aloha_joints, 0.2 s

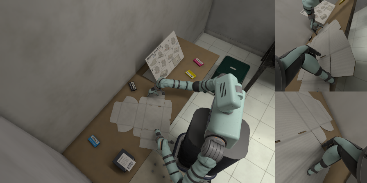R joints 30 19 -12 86 52 -87 23, 540 -196 16, -10 -4 -99, 92 37 -10, 57, tips 13 -9 104, 13 85 105, 5 37 62. L joints 16 47 -39 116 58 -51 11, 386 127 17, 11 -14 -98, -61 78 -17, 57, tips 13 9 104, 13 -83 106, 5 -37 62. Torso joints 285. Base. Camera 260 633 1542, 24 -46 -86, -93 -36 -6
[0.279, 0.817, -0.688, 2.033, 1.006, -0.892, 0.191, 0.70, 0.013, 0.009, 0.104, 0.013, -0.083, 0.106, 0.005, -0.037, 0.062, 0.516, 0.340, -0.211, 1.493, 0.905, -1.526, 0.398, 0.71, 0.013, -0.009, 0.104, 0.013, 0.085, 0.105, 0.005, 0.037, 0.062, 0.285, 0.000, 0.000, 0.000]

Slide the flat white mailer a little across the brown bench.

[0.323, 0.837, -0.692, 1.976, 1.069, -0.859, 0.139, 0.71, 0.013, 0.009, 0.104, 0.013, -0.087, 0.104, 0.005, -0.037, 0.062, 0.495, 0.346, -0.208, 1.525, 0.913, -1.540, 0.405, 0.71, 0.013, -0.009, 0.104, 0.013, 0.088, 0.104, 0.005, 0.037, 0.062, 0.285, 0.000, 0.000, 0.000]
